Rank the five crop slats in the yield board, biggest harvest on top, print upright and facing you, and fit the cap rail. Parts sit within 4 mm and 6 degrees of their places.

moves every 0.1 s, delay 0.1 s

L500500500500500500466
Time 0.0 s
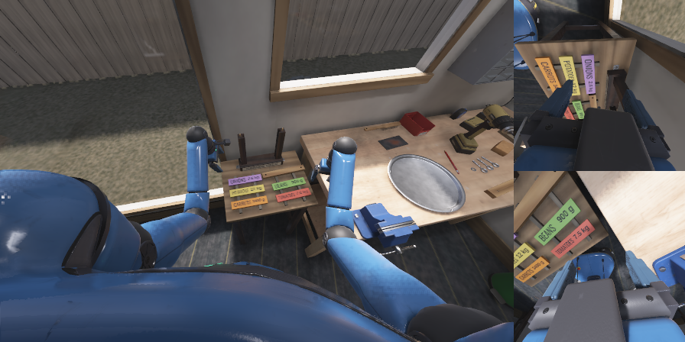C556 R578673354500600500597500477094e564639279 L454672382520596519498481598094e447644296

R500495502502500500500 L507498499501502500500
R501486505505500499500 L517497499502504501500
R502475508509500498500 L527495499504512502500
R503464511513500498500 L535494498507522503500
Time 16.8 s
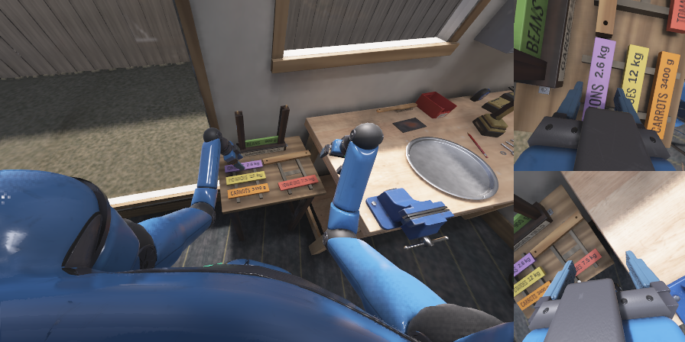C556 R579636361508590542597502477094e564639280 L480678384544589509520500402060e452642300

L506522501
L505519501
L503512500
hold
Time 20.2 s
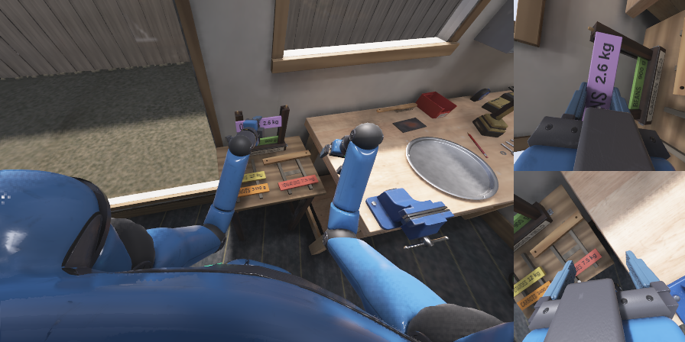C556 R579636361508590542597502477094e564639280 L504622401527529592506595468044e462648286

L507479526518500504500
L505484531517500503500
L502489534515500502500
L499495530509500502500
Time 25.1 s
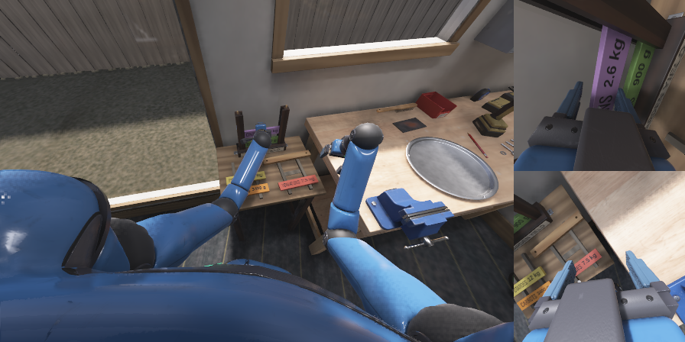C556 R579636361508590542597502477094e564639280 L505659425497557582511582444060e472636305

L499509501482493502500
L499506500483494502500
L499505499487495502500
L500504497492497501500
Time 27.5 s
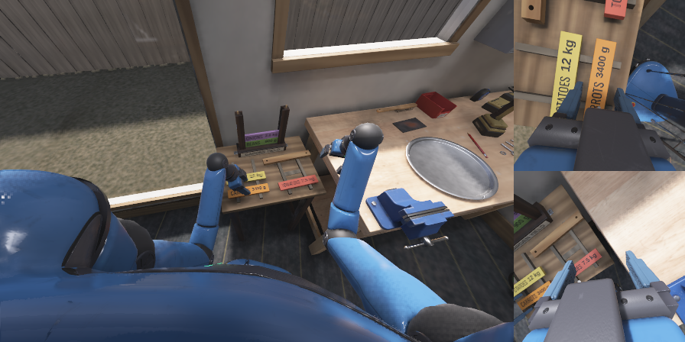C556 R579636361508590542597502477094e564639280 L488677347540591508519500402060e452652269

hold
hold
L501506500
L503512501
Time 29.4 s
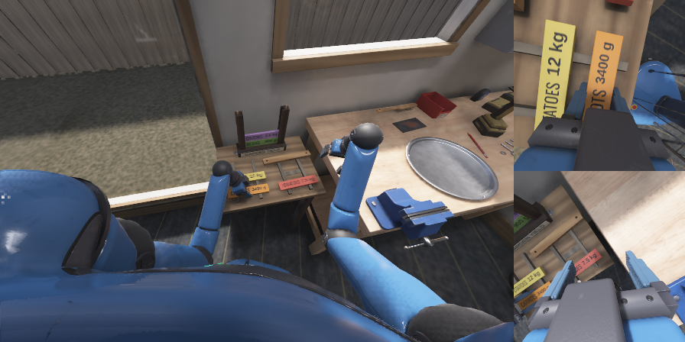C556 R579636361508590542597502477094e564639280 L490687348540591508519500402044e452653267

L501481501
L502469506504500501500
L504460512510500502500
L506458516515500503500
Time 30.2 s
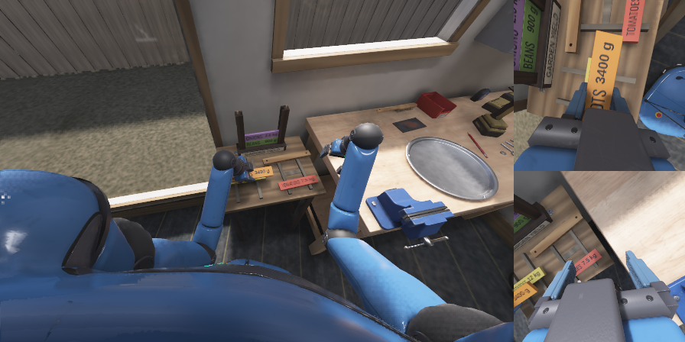C556 R579636361508590542597502477094e564639280 L494659359533585540518536408044e454652271

L508468524518500504500
L508468524519500503500
L508469525519500503500
L508469526519500504500
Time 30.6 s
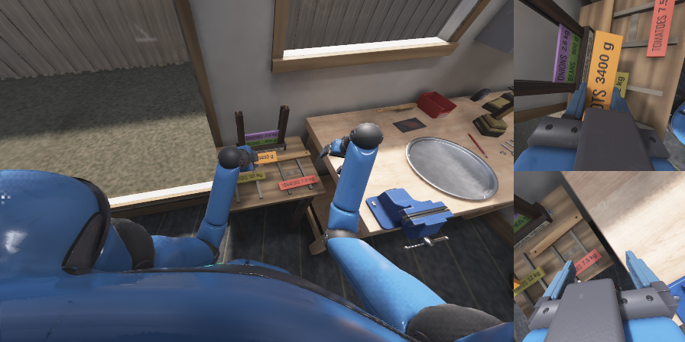C556 R579636361508590542597502477094e564639280 L498645370529572563515561422044e457651274

L509470527519500504500
L509471528519500503500
L509472529519500503500
L508472530519500504500
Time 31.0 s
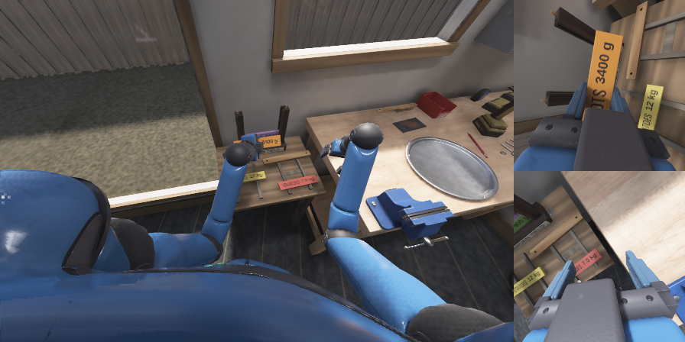C556 R579636361508590542597502477094e564639280 L502632383525553581511581443044e460650278

L507474530519500504500
L507475531519500503500
L507477532519500503500
L506478533519500504500
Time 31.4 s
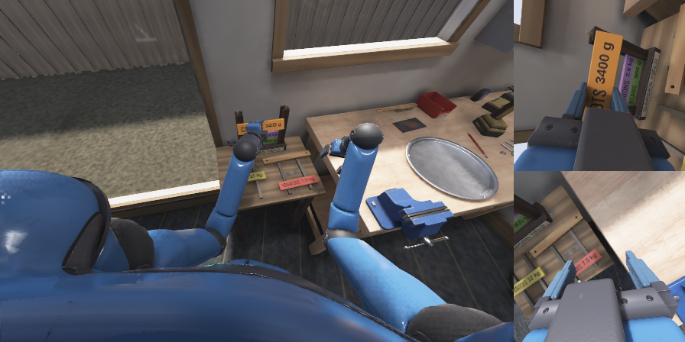C556 R579636361508590542597502477094e564639280 L505621397523529593506595468044e463648283

L504481534519500504500
L503484537518500503500
L501488540516500502500
L499493537512500502500
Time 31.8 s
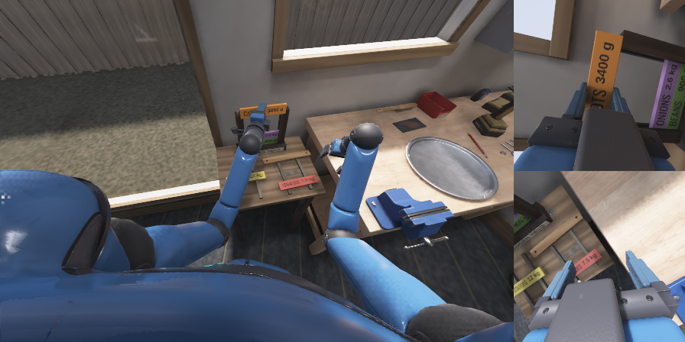C556 R579636361508590542597502477094e564639280 L507613413522505597501600495044e465645290

L497499529
L496502518
L497502507500499500500
hold
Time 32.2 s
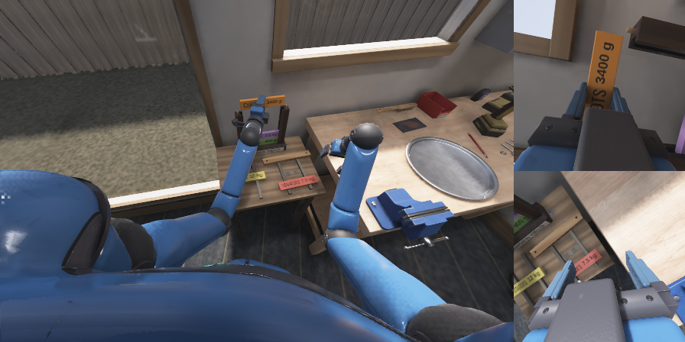C556 R579636361508590542597502477094e564639279 L506613422522500598500600500044e465643295

L500500499
hold
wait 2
L500506500
L501512501500501499500
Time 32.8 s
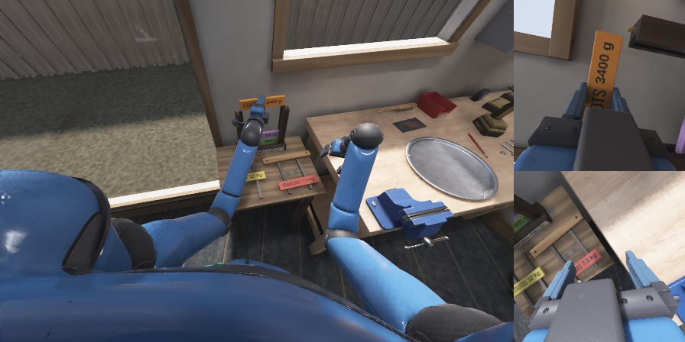C556 R579636361508590542597502477094e564639280 L506614422521500598500600500044e465643295

L501514500
L500513500
L500516500
L500521500
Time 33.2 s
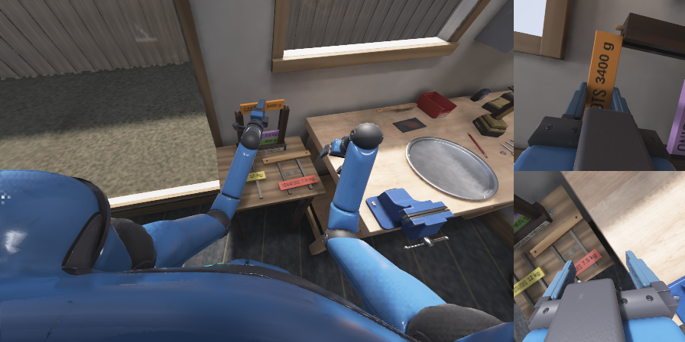C556 R579636361508590542597502477094e564639280 L506620422522500598500600500044e465644294

L500530500
L500538500
L500541500
L500540500
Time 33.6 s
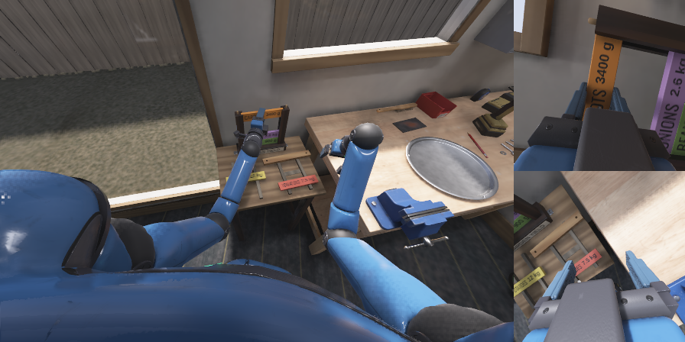C556 R579636361508590542597502477094e564639280 L506634422522500598501600500044e464645291

L500531500
L500521500
L500511500
hold
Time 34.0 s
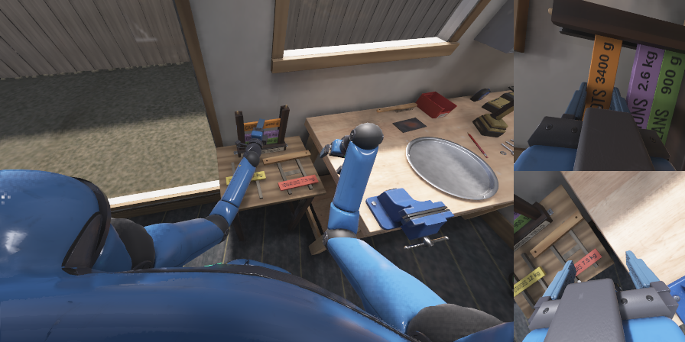C556 R579636361508590542597502477094e564639280 L506647422522500598500600500044e463646291

hold
hold
L500499500500500500516
hold
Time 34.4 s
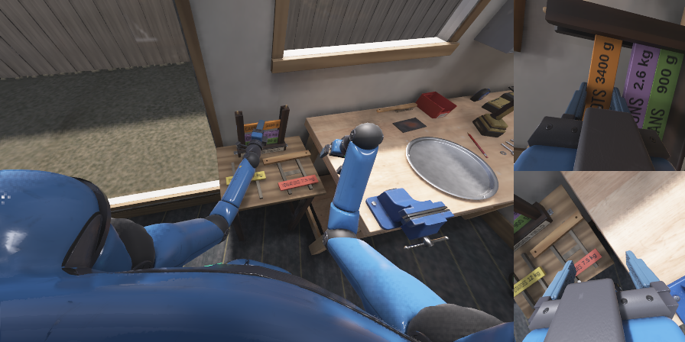C556 R579636361508590542597502477094e564639280 L506647422522500598500600500044e463646291

hold
hold
hold
L499499501496497499500
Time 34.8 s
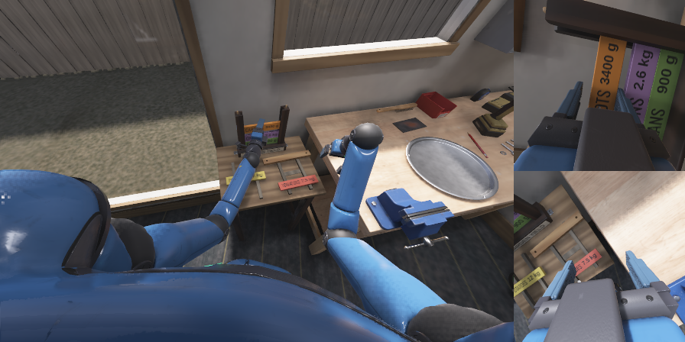C556 R579636361508590542597502477094e564639280 L506647422522500598500600500060e463645291

L499500501491495498500
L500500502486494498500
L499501502484493498500
L499501502483492499500
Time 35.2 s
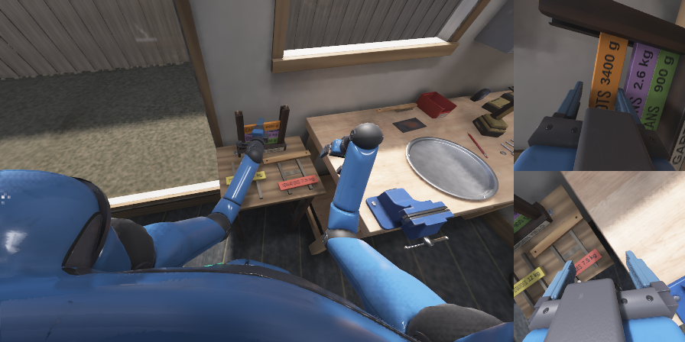C556 R579636361508590542597502477094e564639280 L506647423513518597505598481060e466644293

L499502502482492499500
L499502502482492499500
L499502502482492500500
L499503502483493501500
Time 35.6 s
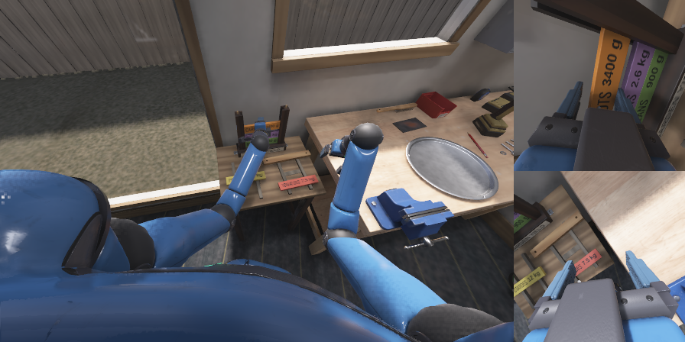C556 R579636361508590542597502477094e564639280 L505648424502544590509589456060e471639301

L499503501483493501500
L499503501482493501500
L499504502482494502500
L498504502483494502500
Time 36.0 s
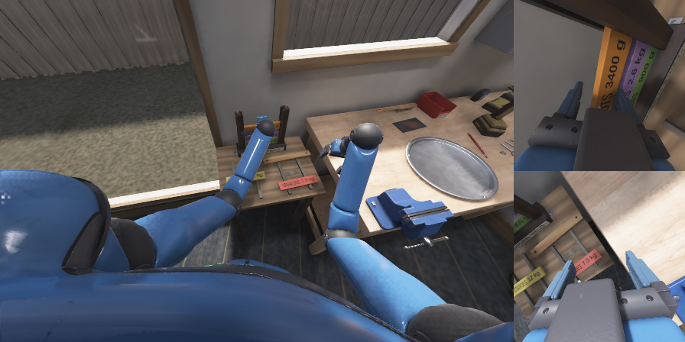C556 R579636361508590542597502477094e564639280 L505650425492566575513575435060e476631311

L499503501485495502500
L500503499490497501500
L500503496
L501502494499499500500
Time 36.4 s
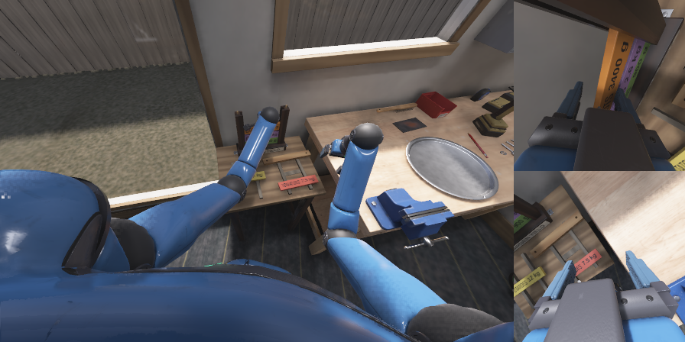C556 R579637361508590542597502477094e564639279 L505652424488577563515564425060e478624316

L502499491
L506491480
L511486468499501499500
L518488458495501494500
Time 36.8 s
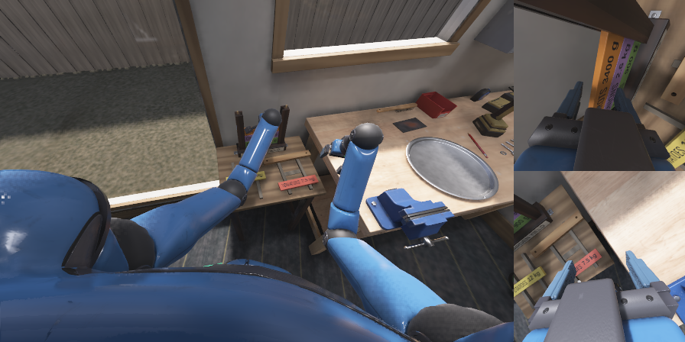C556 R579637361508590542597502477094e564639279 L508649416488577562515564424060e479629312

L525493452491502490500
L530500450488503488500
L532506451487503487500
L534512452486503487500
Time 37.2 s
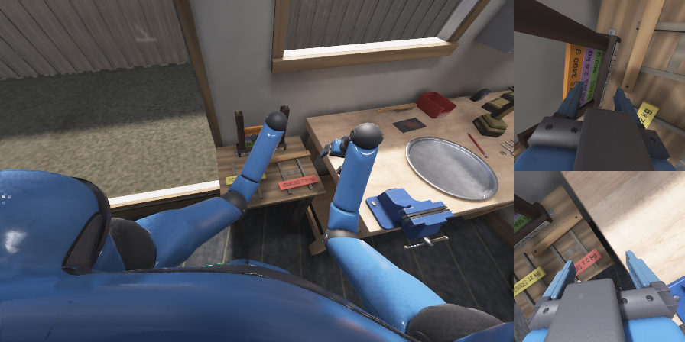C556 R579636361508590542597502477094e564639280 L520648394505587550522548415060e480634305

L535516453486503486500
L535519454487503486500
L534523456487503486500
L534527459486503486500
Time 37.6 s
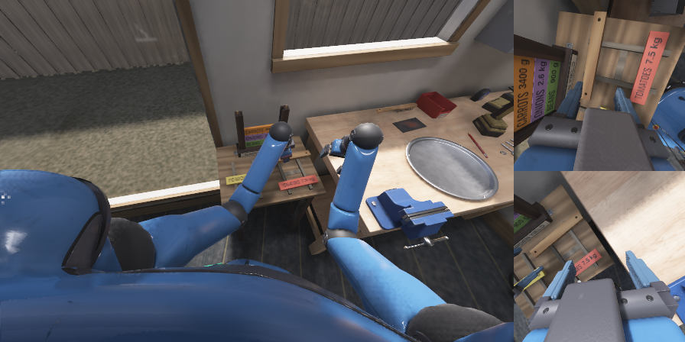C556 R579636361508590542597502477094e564639280 L535656374525592531526525407060e479638298

L533531462487503486500
L529535468488503488500
L523536475490502489500
L515530485493501492500
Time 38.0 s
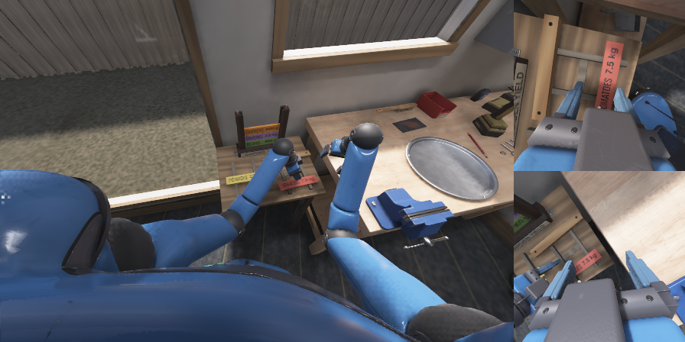C556 R579636361508590542597502477094e564639280 L548671360542590514525504403060e476642291

L507523493
L502512498
hold
hold
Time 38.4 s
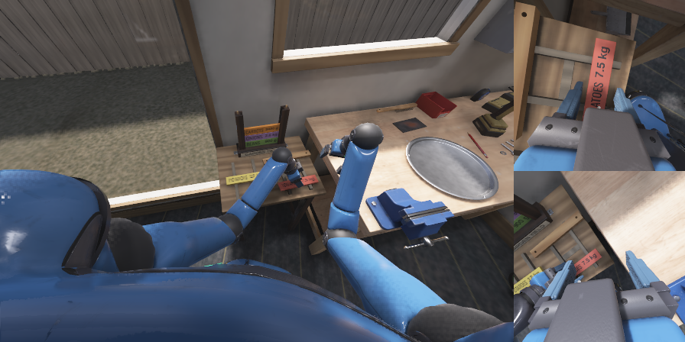C556 R579636361508590542597502477094e564639280 L549677359545589512524500403060e475643290

hold
L502506500
L504513501
L505517501
L505518501
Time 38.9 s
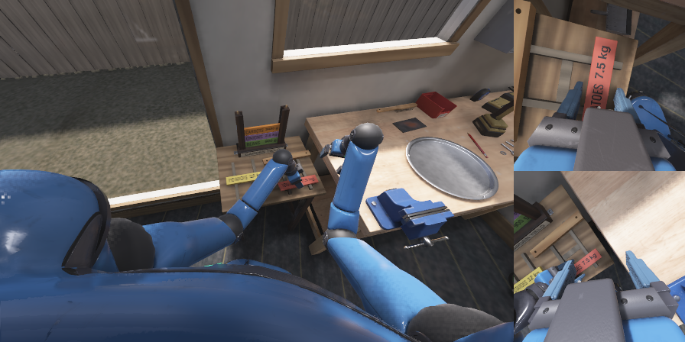C556 R579636361508590542597502477094e564639280 L551682359545589511524500403060e476643290

L504515501
L503511501
L502506500
hold
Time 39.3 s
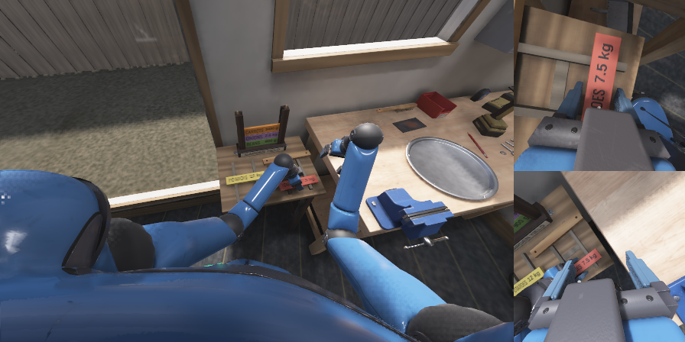C556 R579636361508590542597502477094e564639280 L552687359545589511524500403060e476642290

hold
hold
L500500500500500500460
L500500500500500500460
L500499500500500500460
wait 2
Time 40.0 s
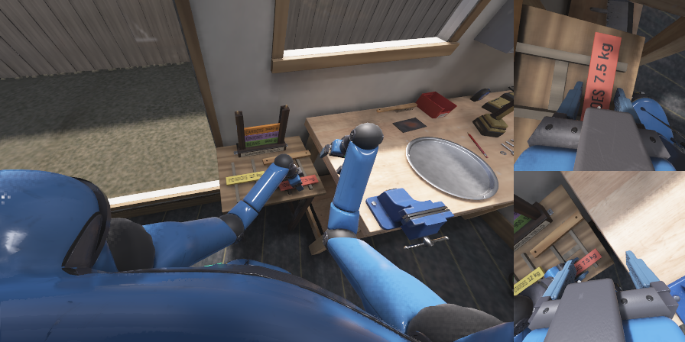C556 R579636361508590542597502477094e564639280 L552687359545589512524500403053e476642290

L500500500500500500460
L500500500500500500490
L500500500500500500490
L499493500500500500490
L498481501
